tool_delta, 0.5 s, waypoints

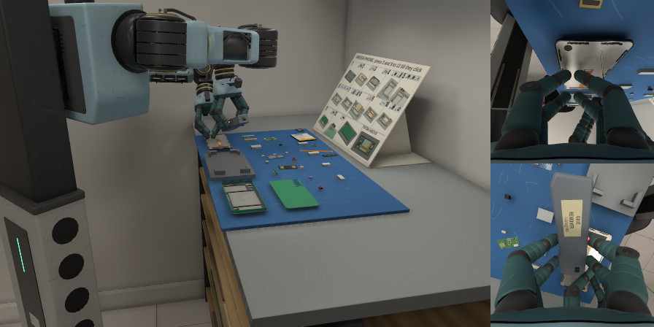R -46 317 1269, 13 97 -21, -87 0 -50, 32, tips 19 -24 131, 19 24 131, -19 26 131, -19 -25 130. L -116 357 1310, 13 77 -63, 98 -1 20, 3, tips 19 10 131, 19 -9 131, -19 -10 131, -19 10 131. Base. Camera 401, 0 33 94, 100 1 0

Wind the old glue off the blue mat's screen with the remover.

R500500500500500500485t500518495i500467484m500470489r500532485 L503500504500500500510t501503501i500493503m500500500r500500500 B500500500
